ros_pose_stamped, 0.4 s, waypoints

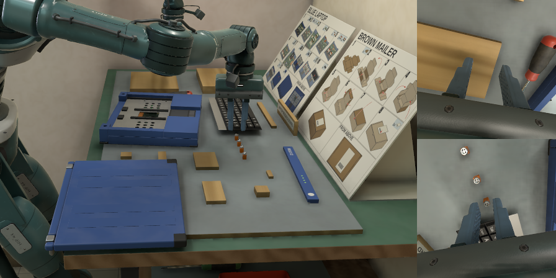R 544 -133 51, 0 0 -100, -96 27 0, 19. L 472 306 112, 0 0 -100, -14 -99 0, 39. Base. Camera 151 -1304 506, 25 90 -37, 97 -25 3
right_pose: {position: {x: 0.5438, y: -0.1330, z: 0.0514}, orientation: {x: 0.602, y: -0.798, z: 0.001, w: 0.000}}
right_gripper: {position: 0.0192}
left_pose: {position: {x: 0.4716, y: 0.3057, z: 0.1122}, orientation: {x: 0.998, y: -0.069, z: 0.002, w: 0.002}}
left_gripper: {position: 0.0388}
base: {forward: 0.0000, left: 0.0000, turn_left: 0.000}

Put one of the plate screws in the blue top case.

right_pose: {position: {x: 0.5440, y: -0.1322, z: 0.0360}, orientation: {x: 0.602, y: -0.798, z: 0.001, w: -0.001}}
left_pose: {position: {x: 0.4717, y: 0.3055, z: 0.1123}, orientation: {x: 0.998, y: -0.068, z: 0.002, w: 0.002}}
base: {forward: 0.0000, left: 0.0001, turn_left: 0.000}
